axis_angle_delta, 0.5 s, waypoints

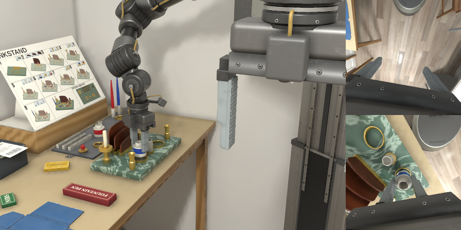R 311 -398 873, 0 0 -100, -16 99 0, 41. L 569 395 1233, 0 0 -100, -50 87 -1, 110. Base. Camera 858 633 1398, -52 -79 -34, -83 55 -1

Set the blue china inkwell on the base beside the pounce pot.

right position: -0.1 -0.1 -1.1; rotation: 0.37 0.93 -0.05 0.5; gripper: 3.2
left position: 0.0 0.0 0.0
base: 0.0 0.0 0.0
